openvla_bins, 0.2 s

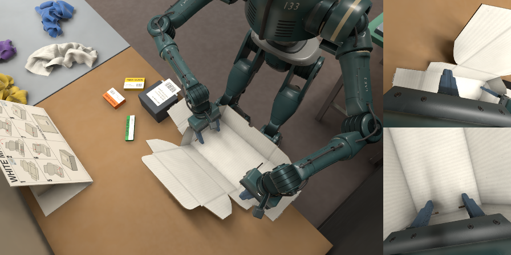R 67 26 1104, 23 63 74, -77 58 -26, 69. L 163 211 908, -34 40 85, -70 -71 5, 0. Base. Camera 1001, -7 -48 -88

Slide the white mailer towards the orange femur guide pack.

125 125 130 128 128 128 161 128 128 128 128 128 128 0 128 128 128
